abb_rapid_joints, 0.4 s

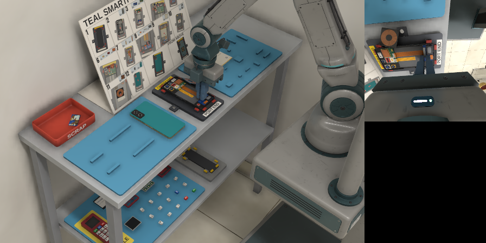R joints -28 22 -12 126 9 33 96, 435 123 45, -1 0 -100, -100 -7 1, 4. Torso joints 493. Base. Camera -347 1124 1134, 47 -55 -69, -74 -67 4
MoveAbsJ [-28.3,22.1,-11.9,125.6,8.7,33.4,95.9], vmax, fine, tool0;
g_MoveTo 4.1;
Set_torso [492.9];
Set_base [0.0,0.0,0.0];

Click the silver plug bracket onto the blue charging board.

MoveAbsJ [-28.6,22.5,-11.7,125.6,9.0,33.0,96.2], vmax, fine, tool0;
g_MoveTo 0.0;
Set_base [-0.2,0.0,0.0];
